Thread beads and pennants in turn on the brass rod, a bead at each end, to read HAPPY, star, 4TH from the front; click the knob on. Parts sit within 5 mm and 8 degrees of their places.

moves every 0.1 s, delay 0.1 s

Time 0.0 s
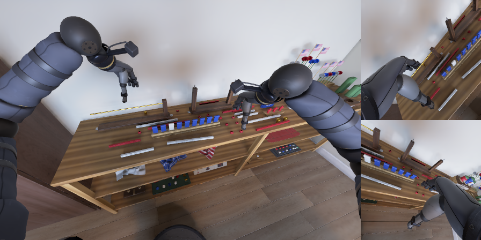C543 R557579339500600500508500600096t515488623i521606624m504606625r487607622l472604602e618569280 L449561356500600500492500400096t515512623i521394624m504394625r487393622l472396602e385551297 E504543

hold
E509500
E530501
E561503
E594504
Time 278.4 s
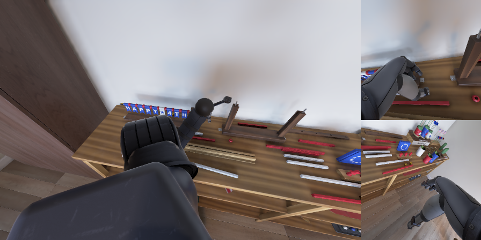C546 R623578220500600500594500534096t515488623i521606624m504606625r487607622l472604602e594568141 L544624368536593508519502402022t515479624i515428625m506457574r490460566l479461560e482633305 E570546

L550531481501494491500e503501496
L545533483501494492500e505502495
L539533485501494493500e506501497
L533530487501495494500e505500500
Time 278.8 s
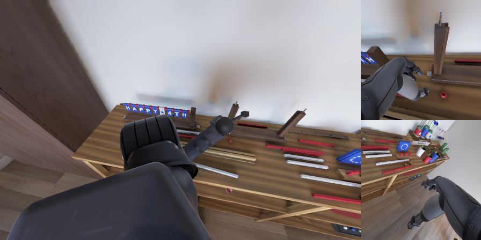C546 R623578220500600500594500534096t515488623i521606624m504606625r487607622l472604602e595568141 L566637360546588514528500404022t515479624i515428625m506457574r490460566l479461560e485634303 E570546

L526526490501497495500e504499505
L518522492501498497500e503500502
L511517495501498498500e504501497
L505509498
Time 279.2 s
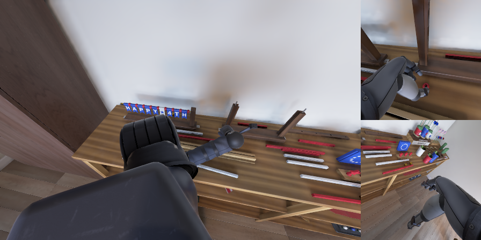C546 R623578220500600500594500534096t515488623i521606624m504606625r487607622l472604602e595568141 L577648356551584518533500406022t515479624i515428625m506457574r490460566l479461560e487634303 E570546

L502502499
hold
hold
L499506502
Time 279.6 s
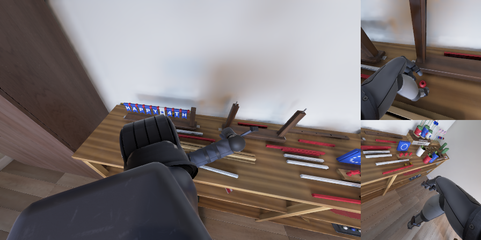C546 R623578220500600500594500534096t515488623i521606624m504606625r487607622l472604602e595568141 L578650356551584519534500406022t515479624i515428625m506457574r490460566l479461560e487634303 E570546

L498513503
L498516503
L498516502
L499513501
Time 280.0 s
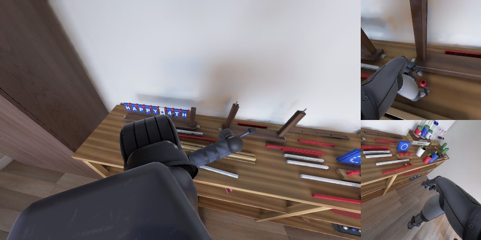C546 R623578220500600500594500534096t515488623i521606624m504606625r487607622l472604602e595568141 L578655357551584518533500406022t515479624i515428625m506457574r490460566l479461560e485634302 E570546

L499509501
L499505501
hold
L500501500t499499500
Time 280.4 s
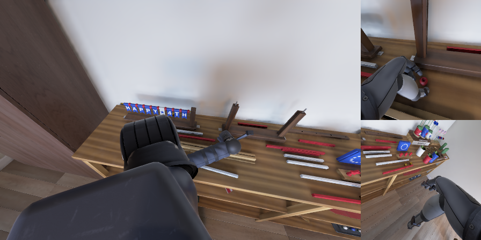C546 R623578220500600500594500534096t515488623i521606624m504606625r487607622l472604602e595568141 L577658357551584518533500406022t516479624i515428625m506457574r490460566l479461560e485634302 E570546

hold
Lt499496500i500504500
L501500500t499495500
L501499501t499495500i500504500
L501499501t499495500i500504500
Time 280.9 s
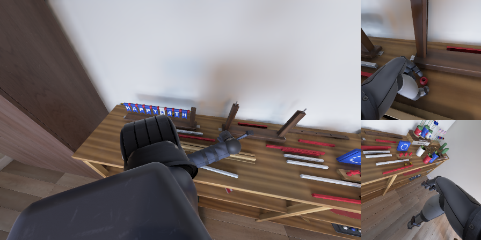C546 R623578220500600500594500534096t515488623i521606624m504606625r487607622l472604602e595568141 L577658357551584518533500406018t516476625i515431625m506457574r490460566l479461560e485634302 E570546

Lt500495500i500504500
Lt500495500i500505500
Lt500495500i500505500
Lt500495500i500505500
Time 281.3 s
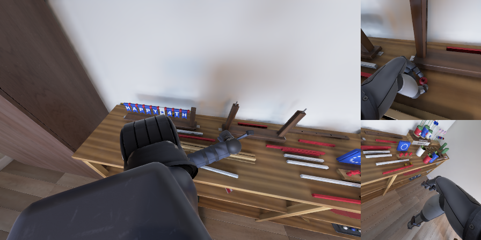C546 R623578220500600500594500534096t515488623i521606624m504606625r487607622l472604602e595568141 L578658357551584518533500406010t515471625i515435626m506457574r490460566l479461560e485634302 E570546

Lt500495498i500505498l500500499
Lt501488496i502511496m500500497r500500497l500500498
Lt501483494i503516494l501500497
Lm500500497r500500497
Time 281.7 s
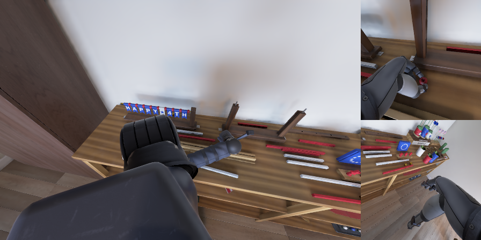C546 R623578220500600500594500534096t515488623i521606624m504606625r487607622l472604602e595568141 L578658357551584518533500406008t515469624i515437625m506457573r490460564l479461558e485634302 E570546

Lm500500497r500500497l501499497
Li502516495m500500497
Lm500500497r500500497l500500498
L500499500m500500497r500499497l500500498
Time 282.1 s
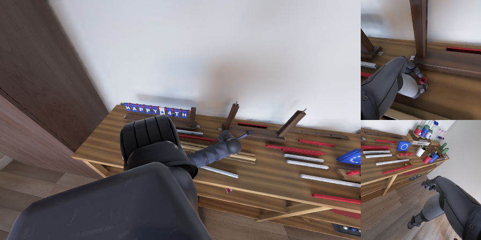C546 R623578220500600500594500534096t515488623i521606624m504606625r487607622l472604602e595568141 L578658357551584518533500406007t515469624i516437625m507456569r490460561l479460555e485634302 E570546

L498493500
L496485501m500500497r500499497l500499498e499498505
L491477503500500502500e497497508
L486471505501500503500e497497510
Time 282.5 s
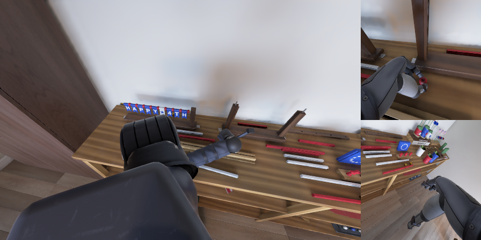C546 R623578220500600500594500534096t515488623i521606624m504606625r487607622l472604602e594568141 L575652358550585519533501406008t515469624i515437625m507456565r490459557l478460552e484634303 E570546

L479465507502500505500m500499498r500499499l500499499e494497512
L471460510503500507500e491496516
L463459513503501508500e486493520
L457461516503501510500m500499499r499499499l500499499e482491522
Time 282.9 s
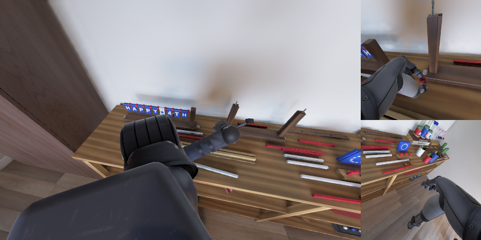C546 R623578220500600500594500534096t515488623i521606624m504606625r487607622l472604602e594568141 L565637361543587522533507406008t515469624i515437625m507455563r490458557l478459552e482632308 E570546

L452465517504500511500e478489523
L450469519504500512500e473487523
L448474521504500514500
L446478522504500514500
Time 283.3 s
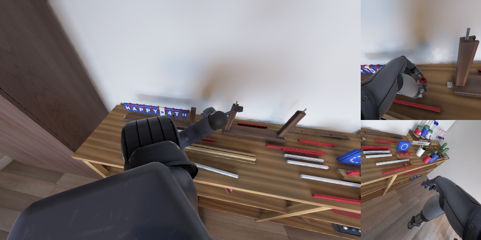C546 R623578220500600500594500534096t515488623i521606624m504606625r487607622l472604602e595568141 L543623370528592526530518406008t515469624i515437625m507455563r490457556l478458551e472628318 E570546

L445482523503500514500
L445485524503499515500
L445488524503499515500e462481505
L444489523502499515500e461480501
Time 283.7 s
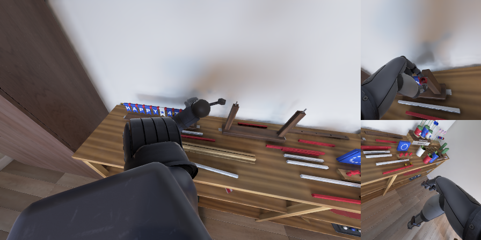C546 R623578220500600500594500534096t515488623i521606624m504606625r487607622l472604602e595568141 L518615380507595531525528408008t515469624i515437625m507455563r489457556l478458551e456621323 E570546

L443490522502499516500e463481495
L442492521503498516500e465483489
L442493520503498515500e466484484
L441494518502499515500e467484481
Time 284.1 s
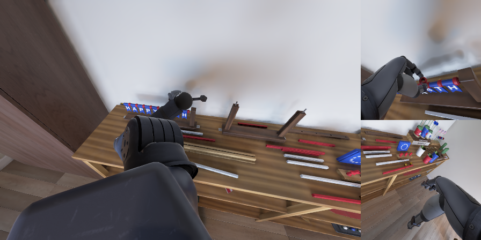C546 R623578220500600500594500534096t515488623i521606624m504606625r487607622l472604602e595568141 L488611391482592535518538409008t515469624i515437625m507455563r489457556l478458551e436611319 E570546

L440495515502499515500e468483477
L440495513503499515500e470483474
L439496512503499515500
L439497511503499515500e484496469
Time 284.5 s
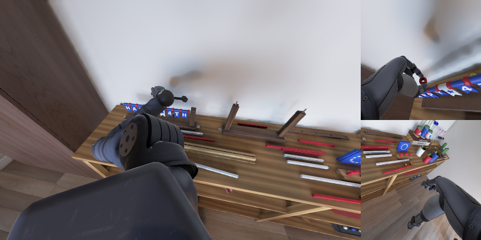C546 R623578220500600500594500534096t515488623i521606624m504606625r487607622l472604602e595568141 L460608398461584537510544411008t515469624i515437625m507455563r489457556l478458551e423603308 E570546

L439499511503499514500e492504468
L439503510503499514500e496505469
L439506509502499514500e501508471
L439509509502500514500e501506475
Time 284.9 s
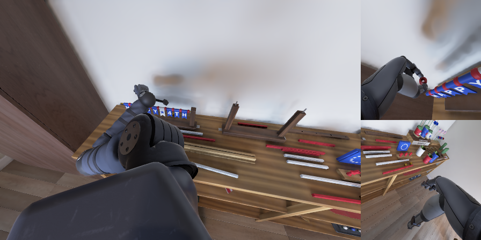C546 R623578220500600500594500534096t515488623i521606624m504606625r487607622l472604602e595568141 L436608402445574539502548412008t515469624i515437625m507455563r489457556l478458551e420604298 E570546

L440514510503500513500e496499480
L441518511503499513500e495496487
L446521512502500512500
L451524513502500511500
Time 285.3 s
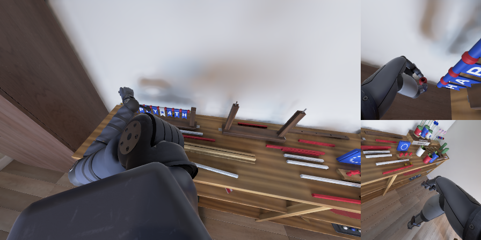C546 R623578220500600500594500534096t515488623i521606624m504606625r487607622l472604602e595568141 L409614407431561541493550414008t515469624i515437625m507455563r489457556l478458551e419604289 E570546

L460525513502500510500
L470523512502500508500
L481520511501500506500
L488517508501500504500
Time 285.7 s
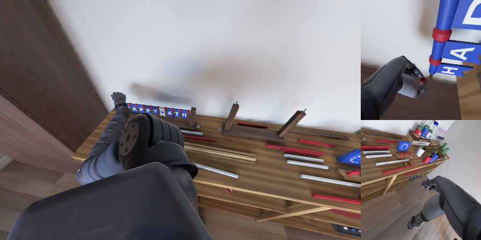C546 R623578220500600500594500534096t515488623i521606624m504606625r487607622l472604602e595568141 L391625413423549542485550415008t515469624i515437625m507455563r489457556l478458551e423609292 E570546

L494509504
hold
hold
L501500500
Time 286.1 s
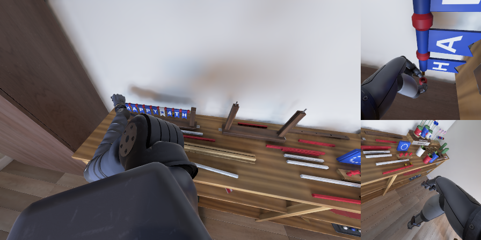C546 R623578220500600500594500534096t515488623i521606624m504606625r487607622l472604602e595568141 L389627414423547542485550415008t515469624i515437625m507455563r489457556l478458551e425611293 E570546

hold
L505500500
L513500498
L517501497499500501500
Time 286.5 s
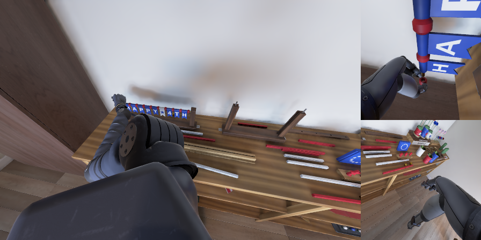C546 R623578220500600500594500534096t515488623i521606624m504606625r487607622l472604602e595568141 L391627414423547542485551415008t515469624i515437625m507455563r489457556l478458551e426611293 E570546

L515501498
L512500498e500500498
L510500498
L511500498
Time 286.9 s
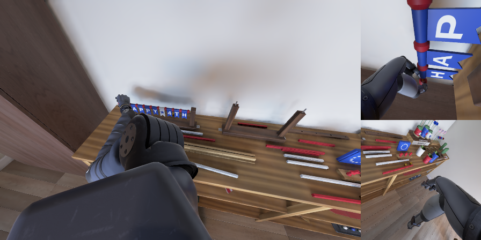C546 R623578220500600500594500534096t515488623i521606624m504606625r487607622l472604602e594568141 L397627413422547542484550415008t515469624i515437625m507455563r489457556l478458551e427613292 E570546

L514500497
L515500497
L513500498
L509500499
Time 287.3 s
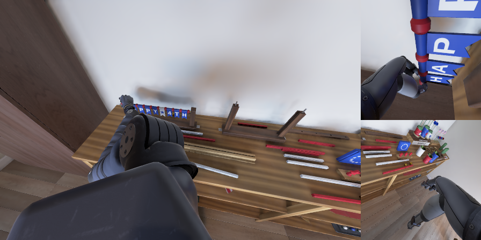C546 R623578220500600500594500534096t515488623i521606624m504606625r487607622l472604602e594568141 L404628412422547542484550415008t515469624i515437625m507455563r489457556l478458551e429615291 E570546

hold
hold
hold
Lt500492498i501508498
L500499499t500501500i500501500
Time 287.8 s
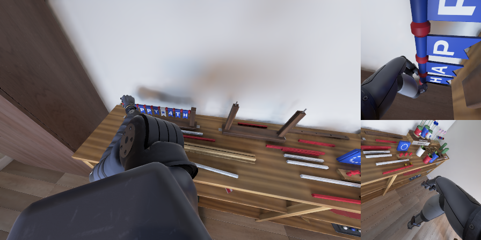C546 R623578220500600500594500534096t515488623i521606624m504606625r487607622l472604602e595568141 L405628412422547542484550415008t515469624i515437625m507455563r489457556l478458551e429615291 E570546

Lt500502500i500499500
L500498498t500503500i500497500
L502492495t500503500i500496500
L506485490t500507500i500492500m500500502r500501502l500501501
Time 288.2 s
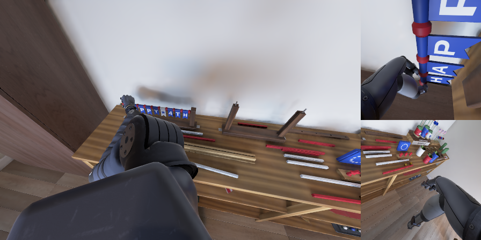C546 R623578220500600500594500534096t515488623i521606624m504606625r487607622l472604602e595568141 L405627411422547542484550415012t515472624i515435625m507455563r489457556l478458551e429615290 E570546

L510479483501500500500i500494500m500501506r501503503l501503503
L514477478r500502506l500501504
L515477477t500502500m500500506r500501504l501501503e492492482
L515477478i500499500m499500505r500500503l501501506
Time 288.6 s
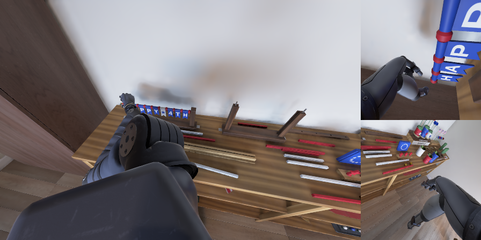C546 R623578220500600500594500534096t515488623i521606624m504606625r487607622l472604602e595568141 L409619404422547542484551415021t515478624i515428625m507456567r490460559l478460553e427613284 E570546

L513482480499500500500m499501505r500499504
L510487483m500500502
L505492491m500500502r500500502
L501498497r500500502
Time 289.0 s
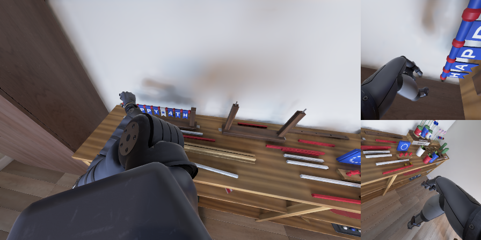C546 R623578220500600500594500534096t515488623i521606624m504606625r487607622l472604602e595568141 L415610395423547542484550415023t515479624i515427625m506456573r490459564l479461559e424610278 E570546

hold
Lr500500501
hold
hold
B498500497
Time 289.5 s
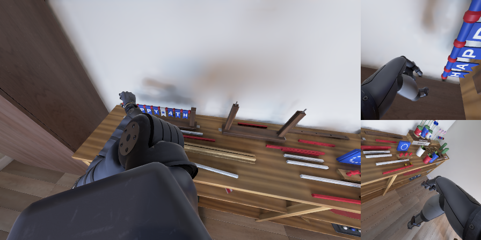C546 R623578220500600500594500534096t515488623i521606624m504606625r487607622l472604602e595568141 L415610395422547542484550415023t515479624i515427625m506456574r490459566l479461559e424610277 E570546

B494500490
B487500480
R498499498 L499500500 B479501469
L499499499 B473501459
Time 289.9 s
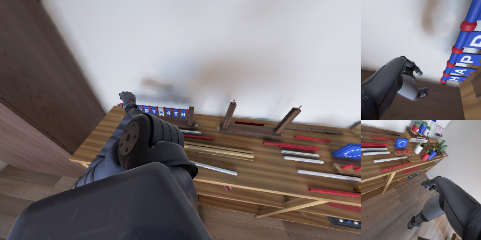C546 R623579220500600500594501534096t515488623i521606624m504606625r487607622l472604602e594568140 L415610395422547542484550415023t515479624i515427625m506456574r490459566l479461559e423610277 E570546

B467501451
R498499499 B462502444
L500501501 B458502435
R499499499 B454503430
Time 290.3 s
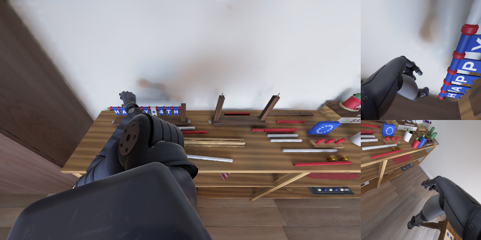C546 R623578220500600500594500534096t515488623i521606624m504606625r487607622l472604602e594568140 L416610395422547542484550415023t515479624i515427625m506456574r490459566l479461559e424610278 E570546

B451503427
L499500500500501500500 B450504424
B450504423
B450504425
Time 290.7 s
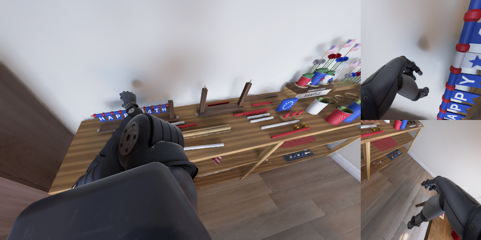C546 R624578220500600500594500534096t515488623i521606624m504606625r487607622l472604602e594568141 L416610395423547543483550415023t515479624i515427625m506456574r490459566l479461559e424610278 E570546

B451503428
B453503430
B456503434
B461503440
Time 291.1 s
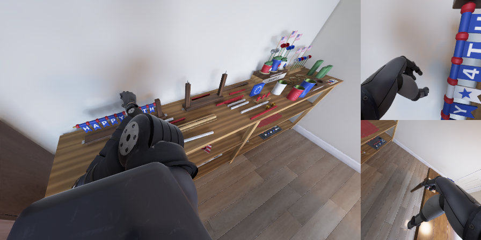C546 R624578220500600500594500534096t515488623i521606624m504606625r487607622l472604602e599568144 L416610395423547543483550415023t515479624i515427625m506456574r490459566l479461559e425610277 E570546

B466502449
L501501501 B471502458
R501501503 L500501501 B477501467
B484501477
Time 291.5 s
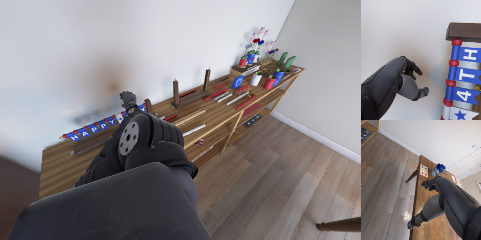C546 R624578220500600500594500534096t515488623i521606624m504606625r487607622l472604602e595568140 L416610395423547543483550415023t515479624i515427625m506456574r490459566l479461559e424610278 E570546

L500500500 B492501487
R502501502 L500500500500499500500 B495501496
B489501508
R501500501 B476500523
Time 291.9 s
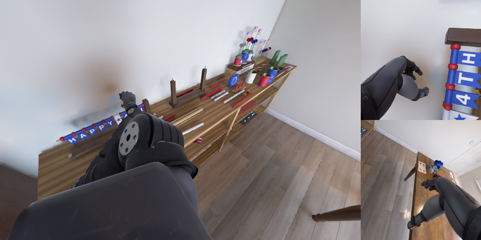C546 R623579220500600500594500534096t515488623i521606624m504606625r487607622l472604602e593568140 L415610394422547542484550415023t515479624i515427625m506456574r490459566l479461559e423610277 E570546

B462499539
R492496499 L491501498 B450498551
B444498557
R498499500 B442497559
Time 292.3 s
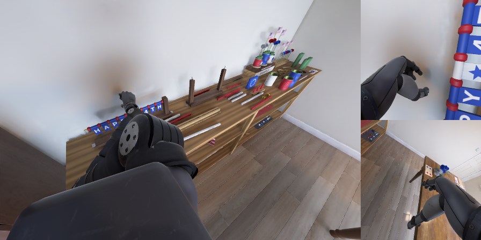C546 R624578220500600500594500534096t515488623i521606624m504606625r487607622l472604602e595568141 L415611395422547542484550415023t515479624i515427625m506456574r490459566l479461559e425610277 E570546

B444497557
B450497551
B461498541
L502499500 B473499527
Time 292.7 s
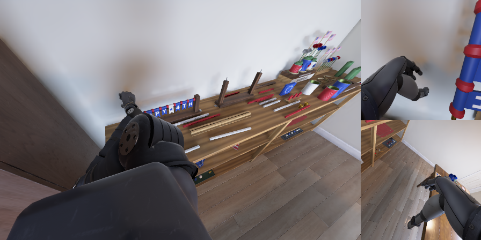C546 R624578221500600500594500534096t515488623i521606624m504606625r487607622l472604602e596568141 L415611395423547542484550415023t515479624i515427625m506456574r490459566l479461559e425610278 E570546

R504502500 L505499501 B487499513
R505503499 L507499501
hold
R503501500
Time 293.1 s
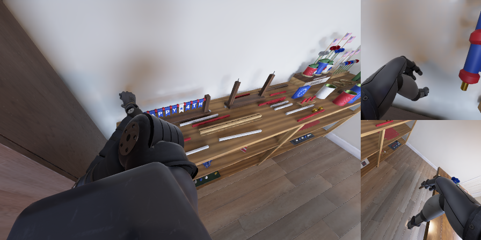C546 R623579220500600500594500534096t515488623i521606624m504606625r487607622l472604602e594568141 L415610395422547542484550415023t515479624i515427625m506456574r490459566l479461559e424610277 E570546

hold
hold
hold
hold
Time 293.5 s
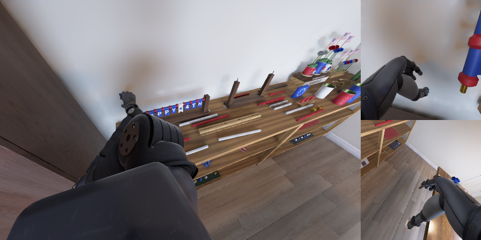C546 R624578220500600500594500534096t515488623i521606624m504606625r487607622l472604602e595568141 L416610395422547542484550415023t515479624i515427625m506456574r490459566l479461559e425611278 E570546

hold
hold
L509500504497503499500 B500500500
L520500508494506499500
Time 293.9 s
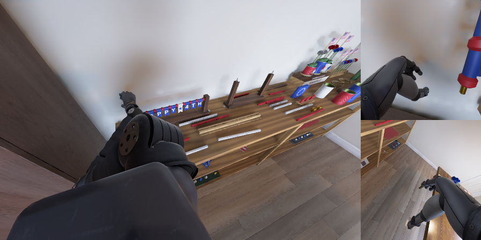C546 R624578220500600500594500534096t515488623i521606624m504606625r487607622l472604602e595568141 L417610395423548543483549414023t515479624i515427625m506456574r490459566l479461559e424610279 E570546

L531500512491509498500
L539500516488511497500e491490526
L547501519484515496500e497494534
L552502522482518495500e500494541
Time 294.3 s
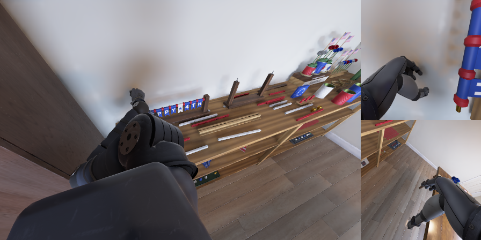C546 R624578220500600500594500534096t515488623i521606624m504606625r487607622l472604602e594568141 L434611402433559545469533411023t515479624i515427625m506456574r490459566l479461559e421606290 E570546

L555504524481520494500e497486547
L555507524480521494500e504488550
L556510523480521493500e509488549
L556512523480522492500e510482549
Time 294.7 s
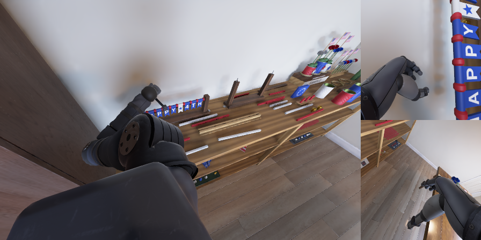C546 R624578220500600500594500534096t515488623i521606624m504606625r487607622l472604602e595568141 L460615412453577542444511418023t515479624i515427625m506456574r490459566l479461559e423601311 E570546

L555516523480522491500e512480547
L553519523481522490500
L549522523483522490500
L546524523485521490500
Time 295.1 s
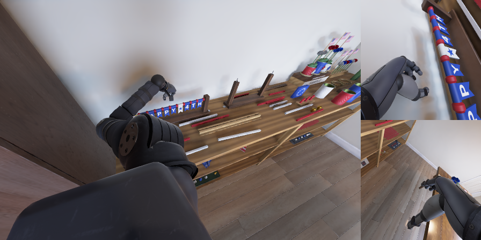C546 R624578220500600500594500534096t515488623i521606624m504606625r487607622l472604602e595568141 L484624422476592530420498440023t515479624i515427625m506456574r490459566l479461559e430593332 E570546

L539523520487518491500
L530521517489515492500
L522518513492511494500
L515514509495507495500
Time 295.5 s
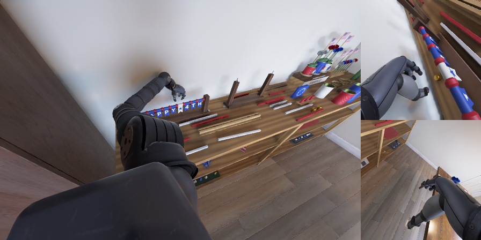C546 R624579220500600500594500534096t515488623i521606624m504606625r487607622l472604602e594568140 L499633429491598517408498461023t515479624i515427625m506456574r490459566l479461559e442588345 E570546

L507507504498504497500
L501502501
hold
hold
